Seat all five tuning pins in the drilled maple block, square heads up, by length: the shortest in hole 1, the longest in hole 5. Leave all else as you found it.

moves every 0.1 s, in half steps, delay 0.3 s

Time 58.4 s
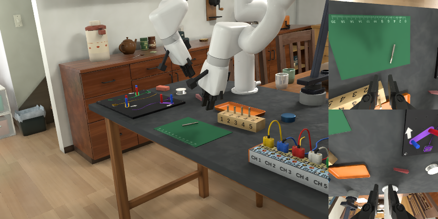C518 R519574600539590519454501589020e576473640 L530591541476595517454473584020e636484525

L471534522468512521500
L475536519472510516500
L482536515475508513500
L489528509482506509500
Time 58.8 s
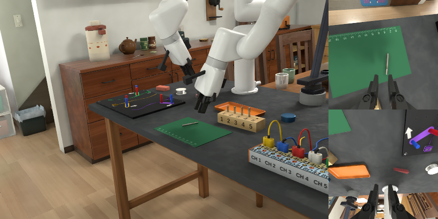C518 R519574600539590519454501589020e576473640 L523596545461592499463485592020e634489536

L496522505490504505500
L497512501495502503500
hold
hold
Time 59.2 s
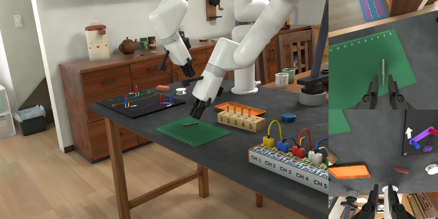C518 R519574600539590519454501589020e576473640 L520602549452587487470498595020e633497547

hold
L500500500
hold
hold
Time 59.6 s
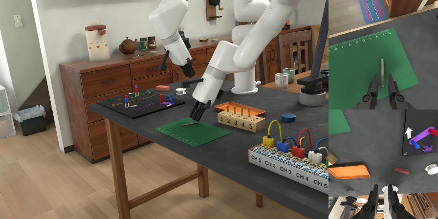C518 R519574600539590519454501589020e576473640 L519604549451586485470500596020e633498549

L500502500499500502500
L501508498
L501512496
L501514496
L500510500
L499510502
L498508499
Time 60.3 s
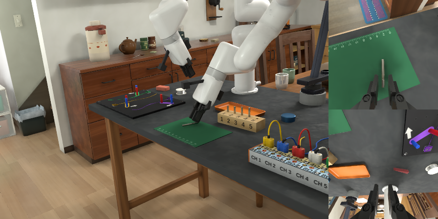C518 R519574600539590519454501589020e576473640 L519605548450586485470500596020e633499550

L501508498
L500500500
hold
hold
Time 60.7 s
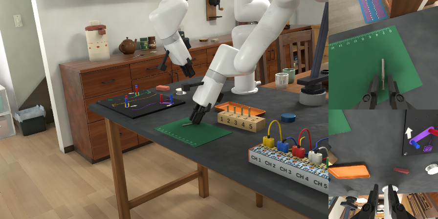C518 R519574600539590519454501589020e576473640 L519607548450585485470500596020e632500550

hold
hold
hold
L500500500500500500480
L501500498
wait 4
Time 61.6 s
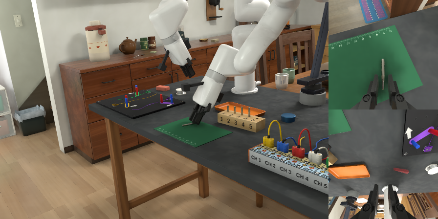C518 R519574600539590519454501589020e576473640 L519607548450586485471500596020e632500550

L500500500
hold
hold
hold
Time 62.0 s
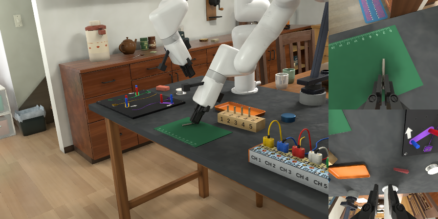C518 R519574600539590519454501589020e576473640 L519607548450586485471500596005e632500550

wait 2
L503484499503498499500
L506468496508496496500
L514444490518492491500
L527438482527490484500
L535438478532488481500
